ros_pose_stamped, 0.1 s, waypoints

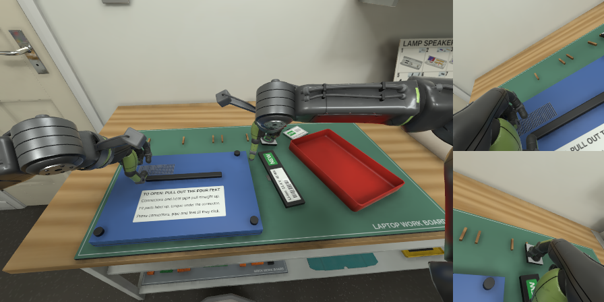R 494 -147 859, 8 9 -99, 89 -45 3, 90, tips 15 -6 124, 24 99 125, 7 100 125, -10 40 66, -22 39 59. L 430 148 859, 4 -18 -98, -100 6 -5, 16, tips 17 -25 106, 17 -68 108, 7 -43 74, -10 -40 66, -22 -39 60. Base. Head -7 43. Camera 104 -10 1208, 72 -9 -68, -12 -99 0
right_pose: {position: {x: 0.4941, y: -0.1467, z: 0.8594}, orientation: {x: -0.850, y: -0.523, z: -0.057, w: 0.016}}
right_gripper: {position: 0.0903}
right_thumb: {thumb_x: 0.0148, thumb_y: -0.0058, thumb_z: 0.1240}
right_index: {index_x: 0.0238, index_y: 0.0992, index_z: 0.1253}
right_middle: {middle_x: 0.0068, middle_y: 0.0997, middle_z: 0.1250}
right_ring: {ring_x: -0.0100, ring_y: 0.0404, ring_z: 0.0659}
right_little: {little_x: -0.0218, little_y: 0.0395, little_z: 0.0590}
left_pose: {position: {x: 0.4303, y: 0.1480, z: 0.8586}, orientation: {x: 0.681, y: -0.726, z: 0.080, w: 0.045}}
left_gripper: {position: 0.0155}
left_thumb: {thumb_x: 0.0174, thumb_y: -0.0252, thumb_z: 0.1063}
left_index: {index_x: 0.0171, index_y: -0.0682, index_z: 0.1076}
left_middle: {middle_x: 0.0066, middle_y: -0.0433, middle_z: 0.0738}
left_ring: {ring_x: -0.0099, ring_y: -0.0403, ring_z: 0.0660}
left_little: {little_x: -0.0215, little_y: -0.0389, little_z: 0.0596}
base: {forward: 0.0000, left: 0.0000, turn_left: 0.000}
head: {pan: -0.124, tilt: 0.751}

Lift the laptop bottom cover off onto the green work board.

right_pose: {position: {x: 0.4432, y: -0.0698, z: 0.8594}, orientation: {x: -0.768, y: -0.635, z: -0.076, w: 0.031}}
right_gripper: {position: 0.0913}
right_thumb: {thumb_x: 0.0146, thumb_y: -0.0064, thumb_z: 0.1239}
right_index: {index_x: 0.0237, index_y: 0.0995, index_z: 0.1248}
right_middle: {middle_x: 0.0068, middle_y: 0.0996, middle_z: 0.1250}
right_ring: {ring_x: -0.0101, ring_y: 0.0404, ring_z: 0.0655}
right_little: {little_x: -0.0216, little_y: 0.0395, little_z: 0.0591}
left_pose: {position: {x: 0.4295, y: 0.1483, z: 0.8583}, orientation: {x: 0.680, y: -0.728, z: 0.076, w: 0.044}}
left_gripper: {position: 0.0162}
left_thumb: {thumb_x: 0.0171, thumb_y: -0.0251, thumb_z: 0.1058}
left_index: {index_x: 0.0169, index_y: -0.0687, index_z: 0.1075}
left_middle: {middle_x: 0.0066, middle_y: -0.0432, middle_z: 0.0733}
left_ring: {ring_x: -0.0100, ring_y: -0.0400, ring_z: 0.0651}
left_little: {little_x: -0.0210, little_y: -0.0390, little_z: 0.0591}
base: {forward: 0.0000, left: 0.0004, turn_left: 0.000}
head: {pan: -0.133, tilt: 0.747}
